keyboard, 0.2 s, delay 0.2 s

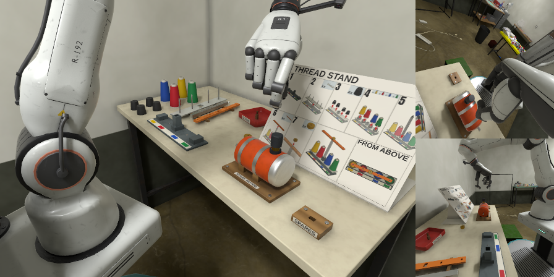R 163 191 549, 1 100 0, -40 1 -92, 34, tips 22 28 161, 22 105 163, 9 61 105, -14 57 94, -31 55 84. Base. Camera 431, -1 46 89, 100 1 0

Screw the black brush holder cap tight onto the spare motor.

esc
